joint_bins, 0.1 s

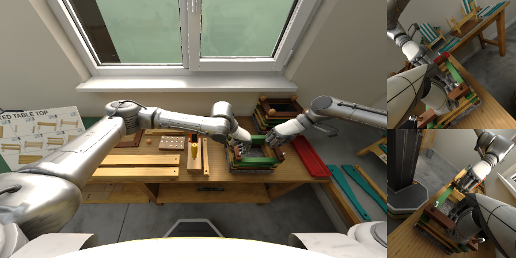R joints 40 86 -52 109 122 -63 -74, 487 -403 145, -1 -2 -100, -8 100 -1, 19, tips 16 33 134, 25 68 135, 6 67 135, -11 66 131. L joints 72 17 -78 107 66 -54 9, 458 -207 147, 0 2 -100, 8 100 2, 19, tips 16 -33 134, 25 -68 135, 6 -68 135, -11 -67 131. Torso joints 739. Base. Head 0 49. Camera 132 -3 675, 66 0 -75, 0 -100 0

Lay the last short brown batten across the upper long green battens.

128 128 128 128 128 128 128 44 129 124 129 128 130 128 128 130 128 128 129 127 128 128 128 128 128 128 128 43 129 132 129 128 125 128 128 127 129 128 126 128 128 128 128 128 128 128
